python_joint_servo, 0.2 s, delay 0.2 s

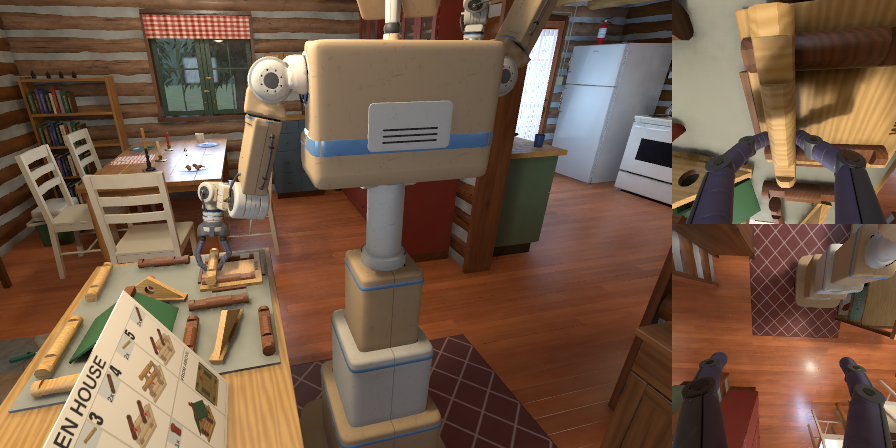R joints -3 146 20 118 -64 53 53, 284 -377 538, 0 0 -100, 0 100 0, 126, tips 0 -74 146, 0 74 147. L joints -2 14 14 83 31 -97 43, 217 488 48, -24 11 -96, -2 -99 -11, 24, tips 0 19 145, 0 -21 146. Torso joints 742. Base. Camera -867 344 635, 89 -21 -40, -24 -97 -1
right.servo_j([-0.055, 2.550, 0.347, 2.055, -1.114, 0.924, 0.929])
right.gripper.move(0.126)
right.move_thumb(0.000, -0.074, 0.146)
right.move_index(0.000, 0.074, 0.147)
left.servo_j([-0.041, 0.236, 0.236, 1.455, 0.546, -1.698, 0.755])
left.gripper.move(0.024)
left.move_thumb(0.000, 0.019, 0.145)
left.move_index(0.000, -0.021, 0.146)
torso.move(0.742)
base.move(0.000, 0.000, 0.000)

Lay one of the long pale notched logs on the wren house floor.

right.servo_j([-0.061, 2.554, 0.348, 2.050, -1.112, 0.925, 0.929])
left.servo_j([-0.025, 0.220, 0.248, 1.408, 0.539, -1.656, 0.749])
left.gripper.move(0.008)
left.move_thumb(0.000, -0.003, 0.136)
left.move_index(0.000, 0.012, 0.130)
